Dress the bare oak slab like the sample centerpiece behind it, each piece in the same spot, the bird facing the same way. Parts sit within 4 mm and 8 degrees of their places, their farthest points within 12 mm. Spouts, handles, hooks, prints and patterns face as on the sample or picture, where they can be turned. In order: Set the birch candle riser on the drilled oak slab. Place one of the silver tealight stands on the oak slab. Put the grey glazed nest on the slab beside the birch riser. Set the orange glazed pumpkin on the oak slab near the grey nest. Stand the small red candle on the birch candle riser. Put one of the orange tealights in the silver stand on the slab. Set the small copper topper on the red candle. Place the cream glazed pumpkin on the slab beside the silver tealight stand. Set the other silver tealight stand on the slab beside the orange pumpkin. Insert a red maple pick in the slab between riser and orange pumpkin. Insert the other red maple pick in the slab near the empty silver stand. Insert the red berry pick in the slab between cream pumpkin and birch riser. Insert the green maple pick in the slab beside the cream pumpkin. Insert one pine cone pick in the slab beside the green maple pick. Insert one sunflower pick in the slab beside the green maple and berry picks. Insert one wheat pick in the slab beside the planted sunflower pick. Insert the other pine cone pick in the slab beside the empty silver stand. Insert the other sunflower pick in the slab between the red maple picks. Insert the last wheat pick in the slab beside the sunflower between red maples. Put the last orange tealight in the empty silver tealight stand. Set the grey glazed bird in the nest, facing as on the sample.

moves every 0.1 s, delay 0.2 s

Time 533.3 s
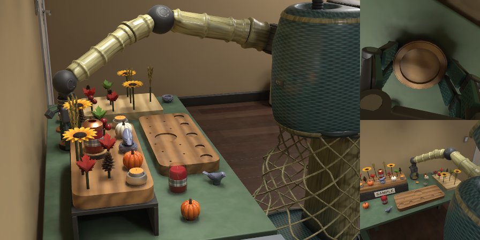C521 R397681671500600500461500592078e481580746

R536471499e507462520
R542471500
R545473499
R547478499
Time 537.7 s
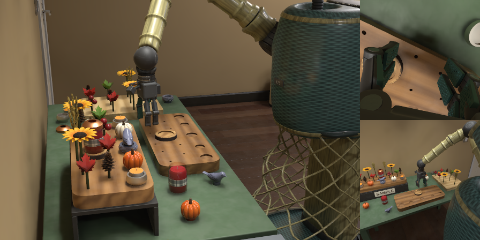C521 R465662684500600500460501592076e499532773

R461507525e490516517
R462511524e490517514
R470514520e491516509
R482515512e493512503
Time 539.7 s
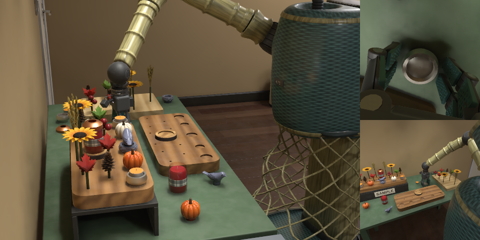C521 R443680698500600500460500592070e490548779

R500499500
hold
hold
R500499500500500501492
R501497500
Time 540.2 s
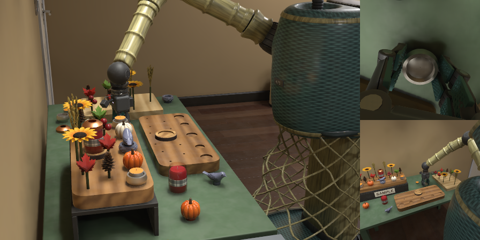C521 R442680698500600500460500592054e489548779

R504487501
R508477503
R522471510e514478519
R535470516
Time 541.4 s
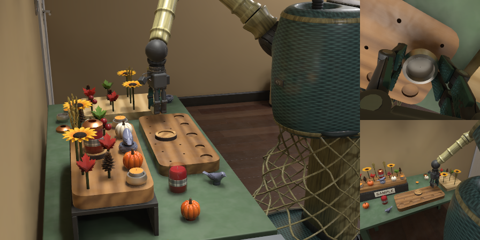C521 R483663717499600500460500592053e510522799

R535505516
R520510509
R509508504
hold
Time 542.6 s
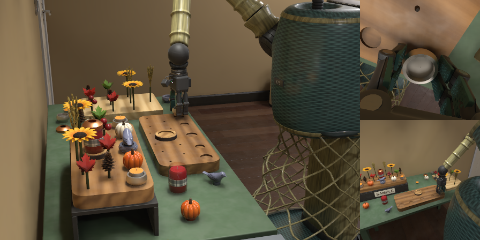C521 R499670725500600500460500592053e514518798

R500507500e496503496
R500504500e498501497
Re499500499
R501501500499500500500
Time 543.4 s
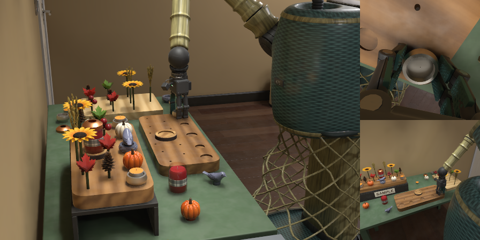C521 R499672725499600500460499592054e512519797

R500500500
R500498500
R500488499
R500478503
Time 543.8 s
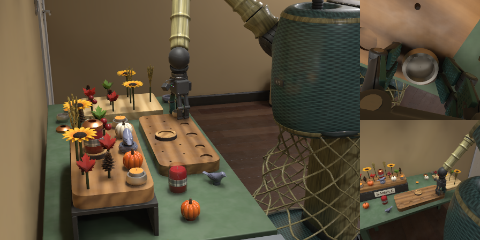C521 R499672725500600500460499592069e512519797

R502478519e518494536
R503483536e521498549
R504489547
R504494550
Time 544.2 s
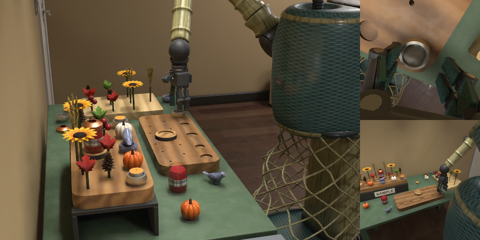C521 R500664733499600500460500592069e520517811

R503496550e527506553
R501497551e528510553
R496500552e529510548
R493501551e528511543
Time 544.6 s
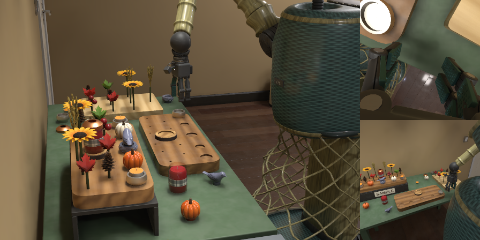C521 R501662755500600499460500592069e532520835

R490503549e526511538
R487505549e523499518
R483506549e517478488
R480506547e510471474
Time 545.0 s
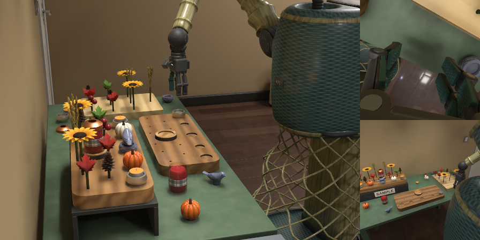C521 R496663777500600499460501592069e544524852

R479506545e504479478
R481507543e500489486
R486511533e493493485
R492513519e487494481
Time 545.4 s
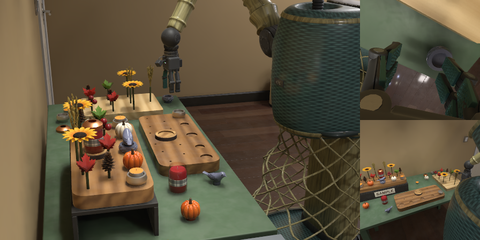C521 R488666797500600499460501592068e547516845

R496508507e490495484
Re496497492
hold
R500500500500500500500
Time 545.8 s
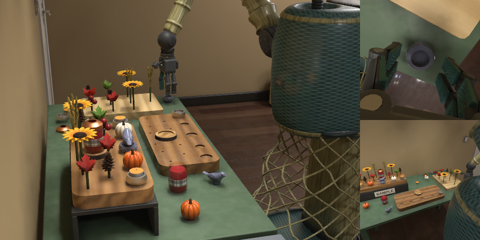C521 R486670802500600500460500592069e543515840

R500502499
R500508499e489498486
R500516500e479498476
R499520500e478503480
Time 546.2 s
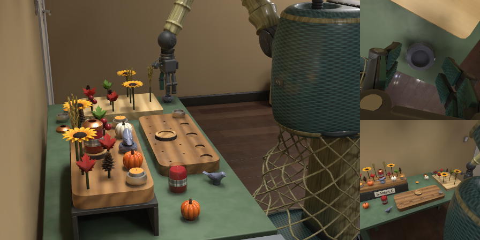C521 R485672802500600500460500592068e541514838

R500519500
R501512501
R501506500
hold
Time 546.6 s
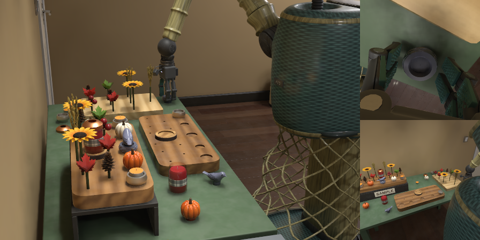C521 R485680802500600500460500592069e533516831

hold
hold
R500500500500500500479
hold
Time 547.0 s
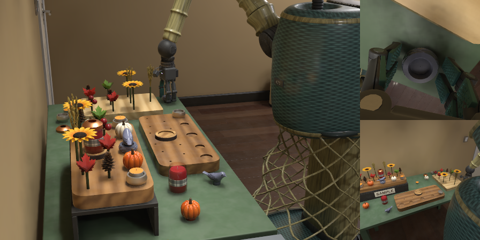C521 R485680802500600500460500592069e533516831

hold
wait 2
R500499500500500500494
hold
hold
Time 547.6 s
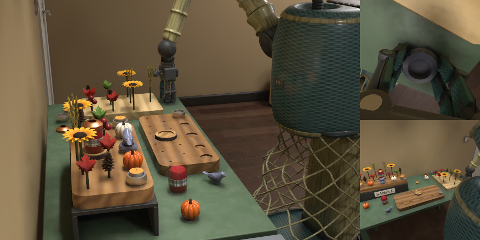C521 R485680802500600500460500592053e533516831

hold
hold
R501499499
hold
R500499499
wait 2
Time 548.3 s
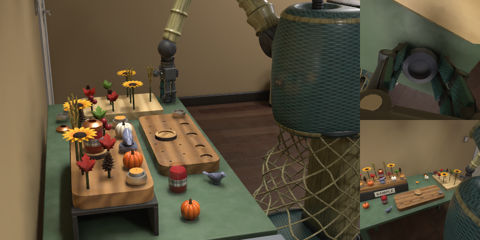C521 R485680802500600500460500592053e533516831

hold
R501487499
R502474497
R507470483e520484499
R512475467e512483486
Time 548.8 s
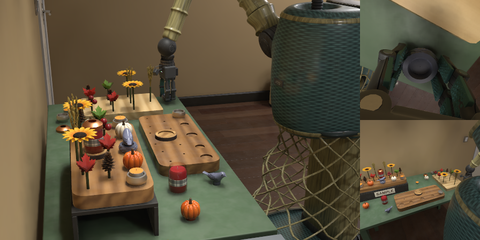C521 R485675801500600500460500592053e538513832

R514482457e504482472
R516486452e499484468
R518488450e498485466
R518489450e499487466
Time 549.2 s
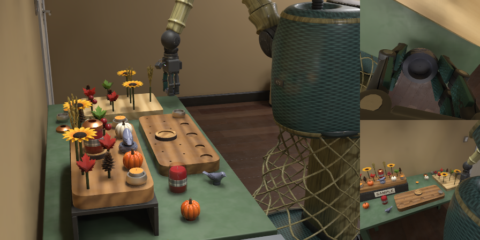C521 R491666784500600501460499592053e540505821

R518490449e499488466
R517489449e500489467
R516490448e499491466
R515492448e498493466
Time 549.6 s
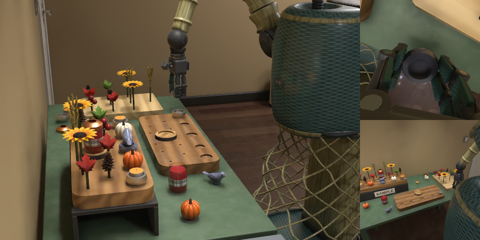C521 R499661762500600501460499592053e540499803

R513495447e496495464
R511496447e495498464
R509497446e494500464
R508499446e493501463
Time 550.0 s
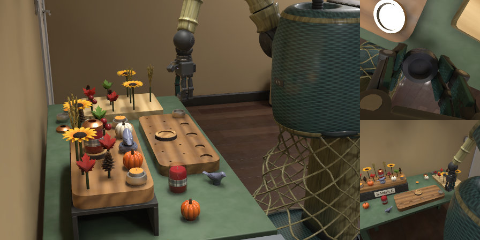C521 R505659740500600501460499592053e539496785

R506501446e492504462
R504502445e492505461
R503504445e492508461
R502504445e492509461
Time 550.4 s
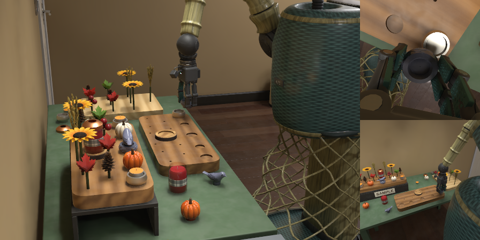C521 R509659716500600501460499592053e537497767

R502505445e492510462
R501505445e493511462
R501505446e494512463
R501506449e495513466
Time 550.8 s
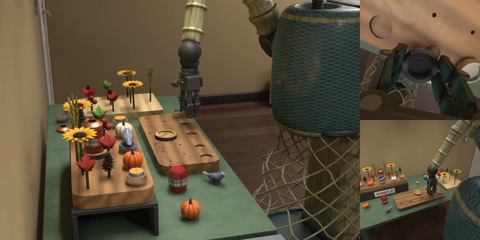C521 R510661692500600501460499592053e534501749

R501510462e495513471
R500512477e495511479
R499508490e496506490
R499502497
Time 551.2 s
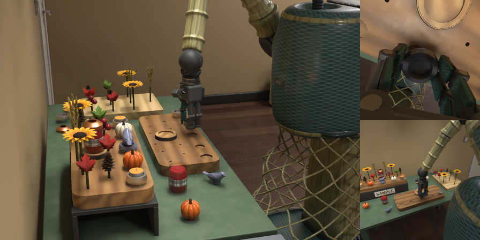C521 R511665676500600501460499592053e532506736

hold
hold
hold
hold
R500500501
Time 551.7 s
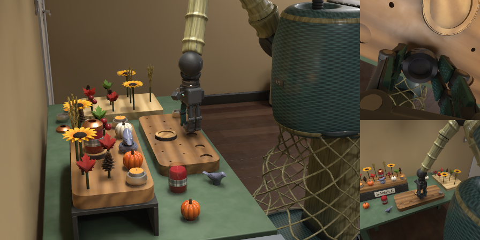C521 R510666675500600500460500592053e532507735

hold
hold
hold
R503506501
R505511501
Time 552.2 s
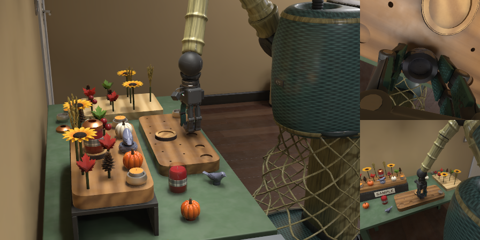C521 R510666675500600500460500592053e532507735

R504511501
R502508500
R500507500
R500507500
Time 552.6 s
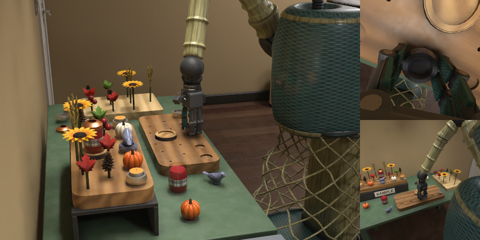C521 R512670676500600500460500592053e532509731

hold
hold
R500503500500500500515
hold
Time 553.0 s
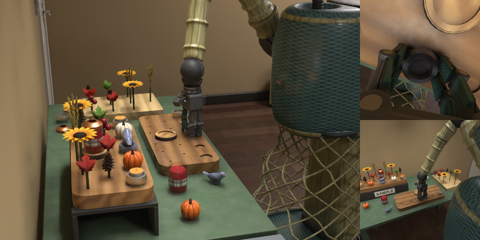C521 R512672676500600500460500592053e531509730

hold
hold
R501498500
R500491500
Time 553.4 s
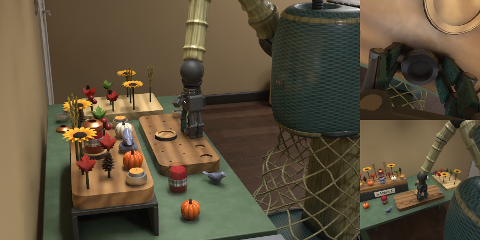C521 R512673676500600500460500592068e531510730

R500483500
R500474500
R500470500e507486524
R500475499
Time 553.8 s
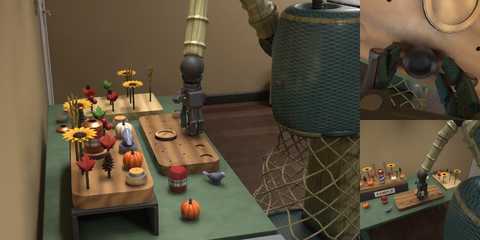C521 R512666676500600500460500592068e533506735

R500483499
R500491499
hold
hold
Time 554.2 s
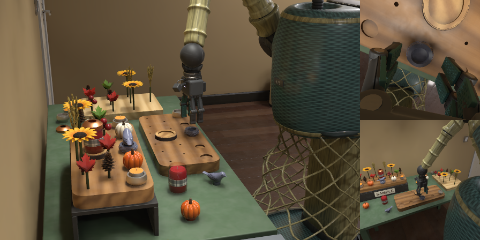C521 R512657676500600500460500592068e536502741

hold
B500500505
B500500518
B500500535
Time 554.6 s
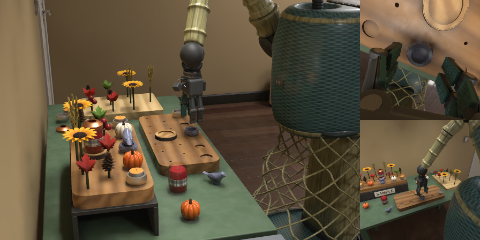C521 R512657675500600500460500591068e535502740

R501500498 B500500550
B500500559
B500500559
B500500553
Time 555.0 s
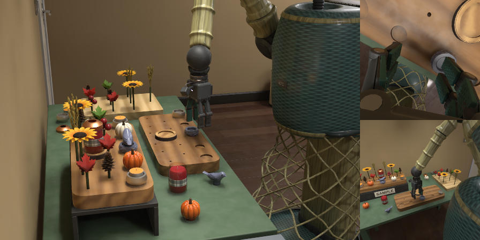C521 R521657657500600500447500585068e535502725

B500500540
B500500522
hold
R499500502
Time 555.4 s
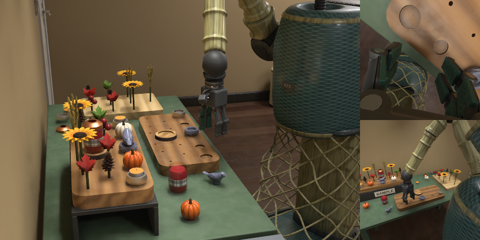C521 R531657643500600500437500578068e537502712

hold
hold
hold
R497498488500498500503
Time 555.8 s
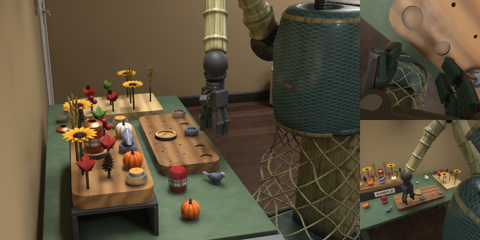C521 R530657643500600500437500578068e536502712

R494496475500496500500
R492495463500493500500
R490494455500492500500
R489493450500491500500
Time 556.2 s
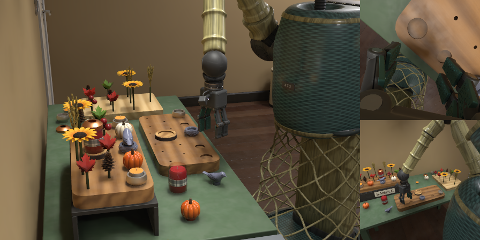C521 R528656633500600500433500574071e534505709

R488494449500491500500e486522479
R488496449499491500500e486523478
R488497449499491500500e489524476
R489498450499491501500e491526474
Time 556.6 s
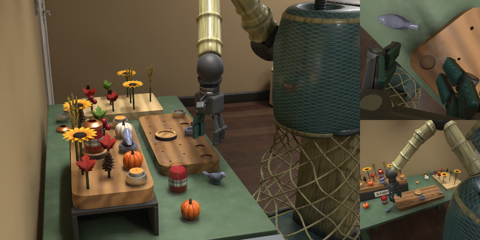C521 R523653611500600501423500564071e528515699

R489499449499491501500
R488501449499491500500
R488502449499491500500
R489505450499491501500
